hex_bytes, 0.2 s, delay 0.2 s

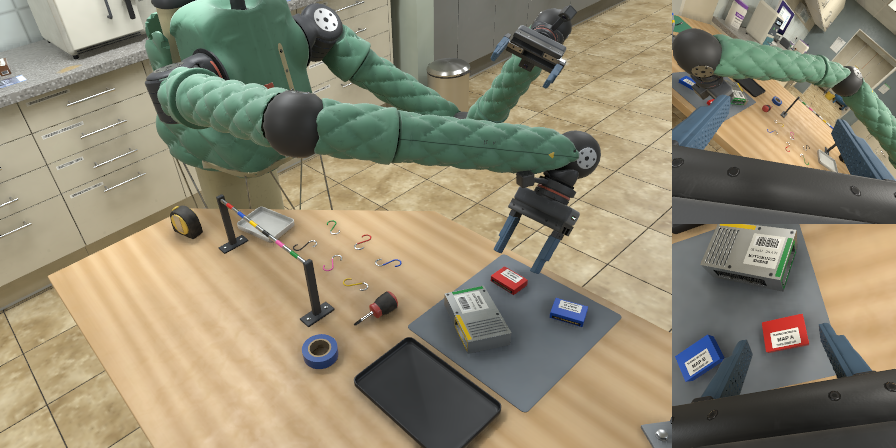R 267 697 796, -51 77 -39, -60 0 80, 73. L 337 461 1115, -54 7 -84, -79 -39 47, 110. Camera 749, -7 59 80, 99 11 0

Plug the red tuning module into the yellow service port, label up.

7BE7F88A8800800800561800800800800800800000
